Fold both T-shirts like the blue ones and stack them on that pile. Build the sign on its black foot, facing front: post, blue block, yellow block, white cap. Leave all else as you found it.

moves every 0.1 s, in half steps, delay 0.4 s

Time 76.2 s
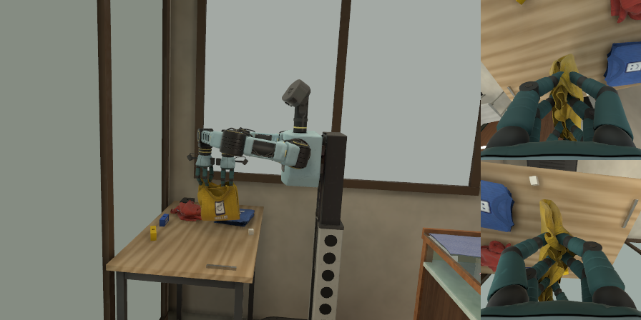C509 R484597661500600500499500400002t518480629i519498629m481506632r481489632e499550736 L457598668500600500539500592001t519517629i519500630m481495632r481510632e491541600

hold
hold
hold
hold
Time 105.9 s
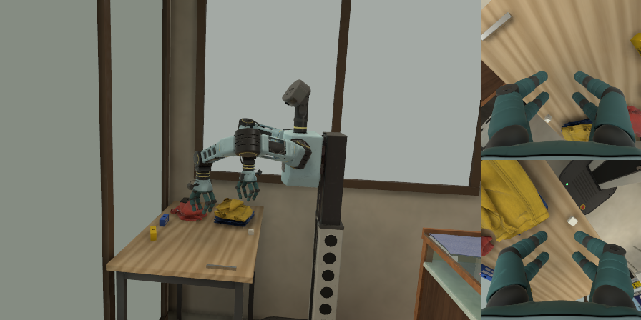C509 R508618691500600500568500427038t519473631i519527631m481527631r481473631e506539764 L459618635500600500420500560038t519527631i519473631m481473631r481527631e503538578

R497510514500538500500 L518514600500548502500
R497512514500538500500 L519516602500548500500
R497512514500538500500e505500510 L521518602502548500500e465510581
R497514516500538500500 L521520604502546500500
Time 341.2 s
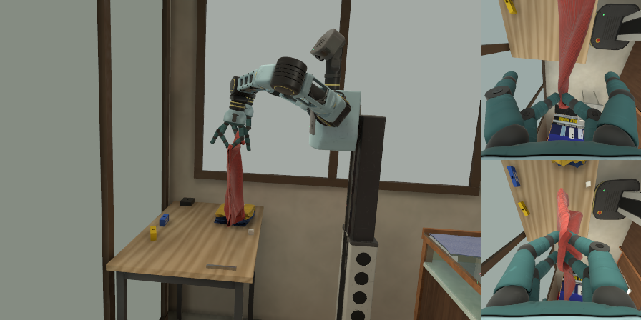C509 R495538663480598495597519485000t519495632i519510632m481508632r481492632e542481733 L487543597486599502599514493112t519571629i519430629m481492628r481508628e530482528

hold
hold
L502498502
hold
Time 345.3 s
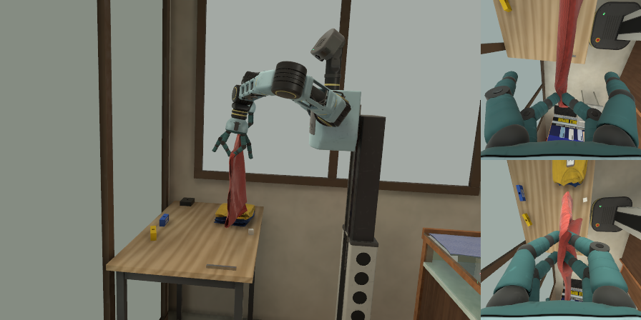C509 R497533664481598510597520487000t519495632i519510632m481508632r481492632e541475728 L489551595486599502599514493112t519571629i519430629m481492628r481508628e531485526

hold
hold
hold
hold
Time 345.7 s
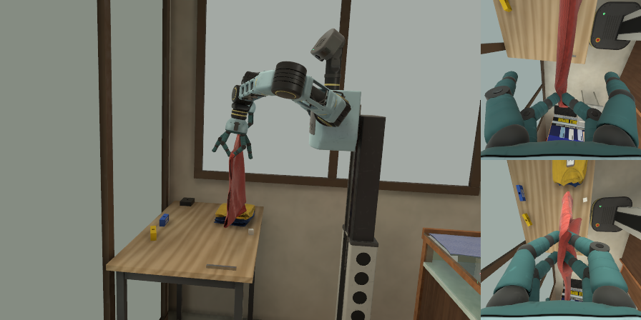C509 R497533664481598510597520487000t519495632i519510632m481508632r481492632e541475728 L489551595486599502599514493112t519571629i519430629m481492628r481508628e531485526

hold
hold
hold
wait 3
R504502500502500498500 L504494500500502500500
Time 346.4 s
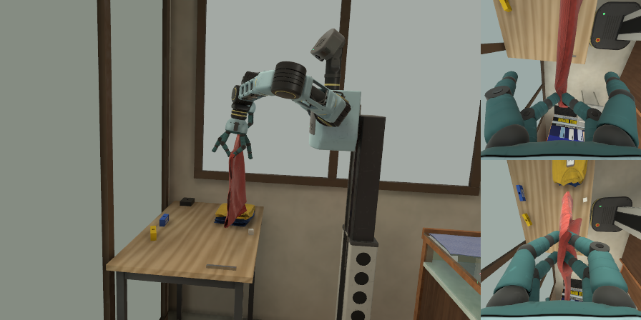C509 R497533664481598510597520487000t519495632i519510632m481508632r481492632e541475728 L489551595486599502599514493112t519571629i519430629m481492628r481508628e531485526

R504506500508500497500 L506490501
R506510501512502495500 L506482499502502498500
R506512501519502494500 L508478499504500496500
R508514501521502494500 L508474499504500496500
R508514501523502494500 L508472499506500497500e510492495
R508516501523502494500 L508472499
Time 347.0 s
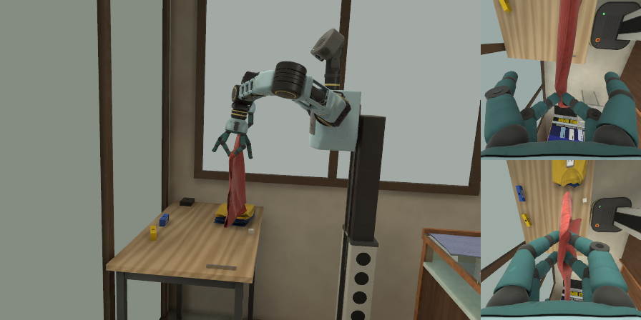C509 R497534664482598512597519487000t519495632i519510632m481508632r481492632e540475726 L489551595486599502599514492112t519571629i519430629m481492628r481508628e531485526

R508516503523502492500 L508472499506500499500
R508516503523502492500 L508472499504500498500
R508516503523502492500 L508472501504500496500
R508516501521502494500 L508474501504502496500
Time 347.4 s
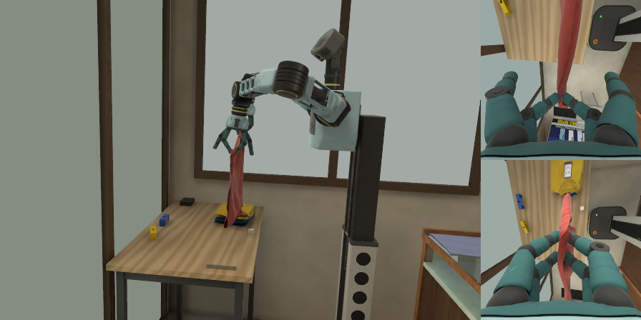C509 R498536664486596522598517488000t519495632i519510632m481508632r481492632e537474721 L490547595488599504599512493112t519571629i519430629m481492628r481508628e533484525

R508514501521502494500 L508476501504502496500
R508512501516502495500 L508480501504500498500
R506508503512502495500e490498473 L506484501
R506506503
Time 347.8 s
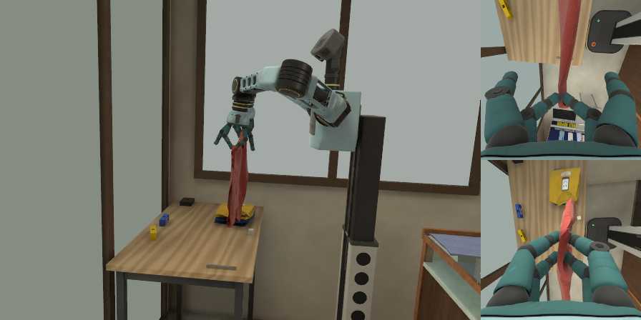C509 R499539665490594534598515489000t519495632i519510632m481508632r481492632e534474715 L491543595489599507599511493112t519571629i519430629m481492628r481508628e534484524

hold
R504500502502500500500 L504496502
hold
hold
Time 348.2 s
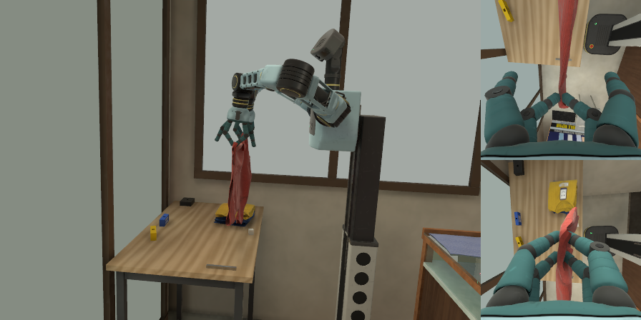C509 R500540665493591542599513489000t519495632i519510632m481508632r481492632e532474711 L492540595490599509599510493112t519571629i519430629m481492628r481508628e535484523

hold
hold
R504500502
L504498502
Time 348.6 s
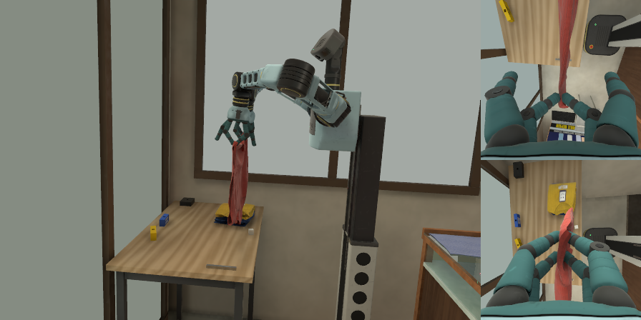C509 R500541665493590543599513489000t519495632i519510632m481508632r481492632e532474710 L492539595490599509599510493112t519571629i519430629m481492628r481508628e535484523

hold
hold
L504498502
R508500505 L508500503
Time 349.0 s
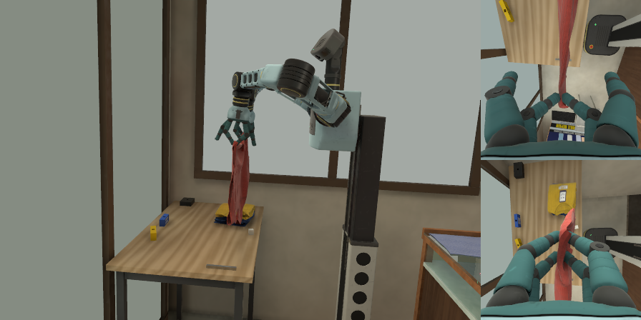C509 R500541665493590543599513489000t519495632i519510632m481508632r481492632e532474710 L492539595490599509599510493112t519571629i519430629m481492628r481508628e535484523

R516500505 L516504505
R527504508 L527512508
R539508511498500500500 L539522513
R545514514 L545532516
R545522514 L545540516500500502500
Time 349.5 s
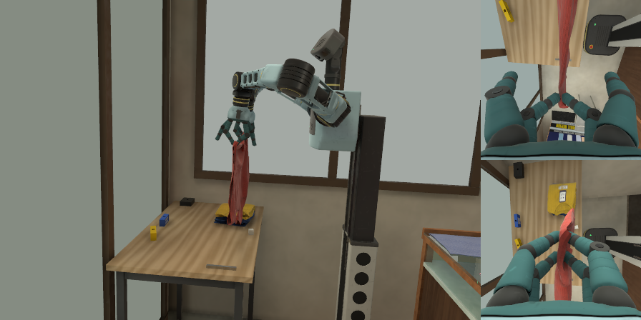C509 R500541665493590543599513489000t519495632i519510632m481508632r481492632e533474711 L492540595490599509599510493112t519571629i519430629m481492628r481508628e535484523

R537530513498502500500 L537546513
R525538510 L527552508
R516546505e494514503 L516558505e490510505
R508554503e488518497 L508560503
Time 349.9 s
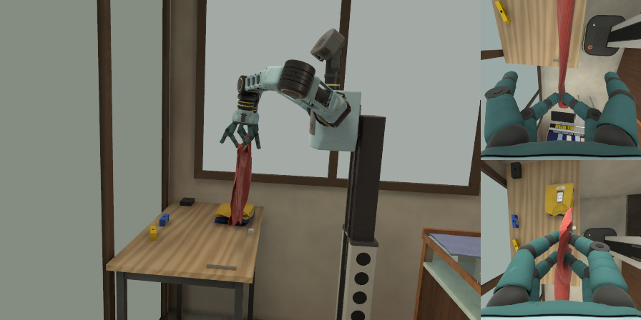C509 R506543667493590542599513489000t519495632i519510632m481508632r481492632e534474714 L498544597490599509599511493112t519571629i519430629m481492628r481508628e535485522

R502558502e487518493 L502560502498502502500
R494558501500500502500 L496556502
R486554503500500504500 L486552503500500504500
R471548506499498506500 L472546504501500506500
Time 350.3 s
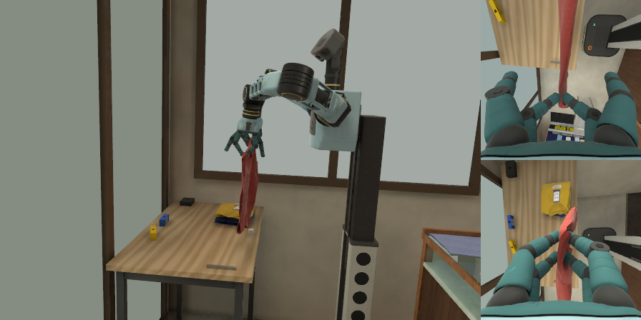C509 R509550668494591542598513487000t519495632i519510632m481508632r481492632e533476715 L501553598489599509599511493112t519571629i519430629m481492628r481508628e534487522

R461542507499498506500 L461540507501500506500
R455540506499500506500 L455538506501500506500
R455540508501500506500 L455540506499500506500
R455540508501500508500 L457542506501500508500
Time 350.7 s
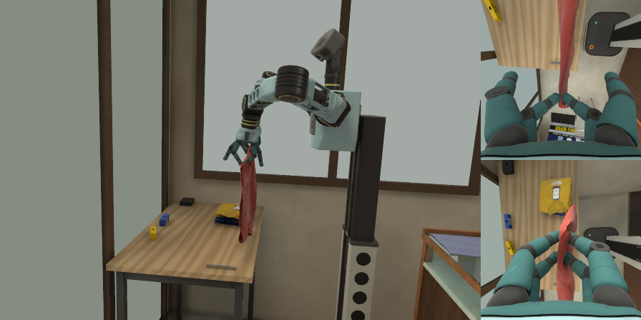C509 R507558668493590542598514487000t519495632i519510632m481508632r481492632e531480714 L499561598488599509599513493112t519571629i519430629m481492628r481508628e532489524

R457542508 L457542506
R457542506499498508500 L457542508501500508500
R459542507499498508500 L459542507
R459542507499500508500 L459542507501500508500
